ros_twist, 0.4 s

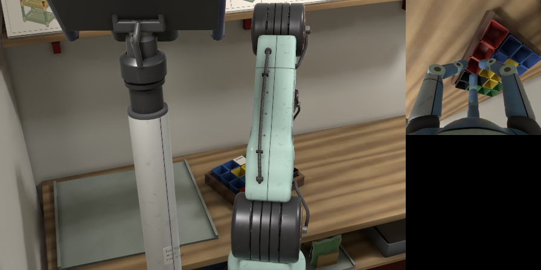R 404 -267 98, 9 1 -100, 97 21 9, 25, tips 0 -20 147, 18 10 147, -18 10 146. Base. Camera -593 375 996, 77 -33 -55, -40 -92 -1

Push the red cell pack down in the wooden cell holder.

twist: {linear: {x: -0.002, y: 0.000, z: -0.007}, angular: {x: 0.00, y: 0.01, z: 0.04}}
gripper: {position: 0.025}
thumb: {thumb_x: 0.000, thumb_y: 0.000, thumb_z: 0.000}
index: {index_x: 0.000, index_y: 0.000, index_z: 0.000}
middle: {middle_x: 0.000, middle_y: 0.000, middle_z: 0.000}
cmd_vel: {linear: {x: 0.000, y: 0.000}, angular: {z: 0.000}}
